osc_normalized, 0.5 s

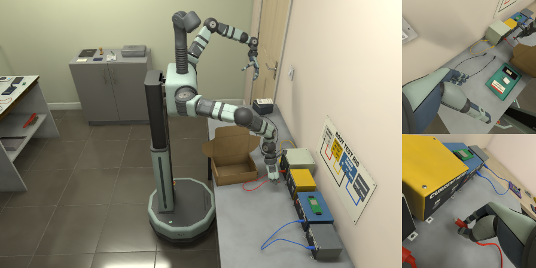R 535 -389 51, 20 13 -97, -4 -99 -14, 3, tips 14 27 105, 14 48 106, 5 38 54, -8 36 47. L 473 250 372, -61 -42 -67, -79 23 57, 81, tips 13 10 103, 18 -89 104, 3 -89 105, -11 -90 102. Base. Camera 109 -1403 1150, 3 80 -60, 100 -4 -1

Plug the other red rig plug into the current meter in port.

[0.078, -0.003, -0.005, 0.000, -0.117, -0.002, 1.00, 0.000, 0.000, 0.000, 0.000, 0.000, 0.000, 0.000, 0.000, 0.000, 0.000, 0.000, 0.000, 0.000, 0.000, 0.000, 0.000, 0.000, 0.000, -1.00, 0.000, 0.000, 0.000, 0.000, 0.000, 0.000, 0.000, 0.000, 0.000, 0.000, 0.000, 0.000, 0.000, 0.000, 0.000]
